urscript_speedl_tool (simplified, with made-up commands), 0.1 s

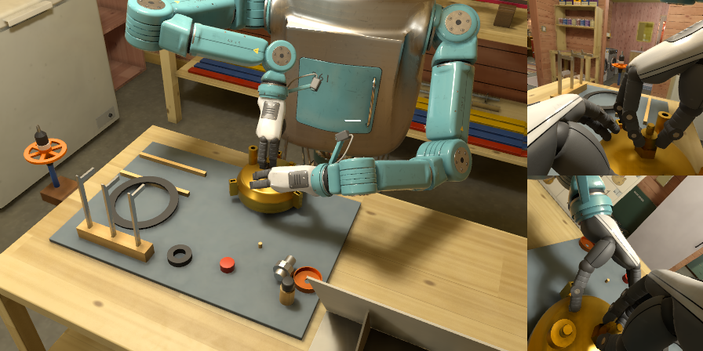R 28 682 882, 1 100 0, -26 0 -97, 12, tips 16 32 124, 21 59 125, 4 61 126. L 35 704 845, -24 66 71, 96 9 25, 66, tips 16 -7 125, 21 -87 125, 4 -88 125. Base. Camera 792, 1 64 77, 100 -1 0

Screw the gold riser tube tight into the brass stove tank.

right: speedl(in_tool([0.002, 0.007, 0.001, -0.03, 0.04, 1.92]), a=5)
right: rq_move(255)
right: set_thumb([0.000, 0.000, 0.000])
right: set_index([0.000, 0.000, 0.000])
right: set_middle([0.000, 0.000, 0.000])
left: speedl(in_tool([0.000, 0.000, 0.000, 0.00, 0.00, 0.00]), a=5)
left: rq_move(73)
left: set_thumb([0.000, 0.000, 0.000])
left: set_index([0.000, 0.000, 0.000])
left: set_middle([0.000, 0.000, 0.000])
set_base([0.000, 0.000, 0.00])
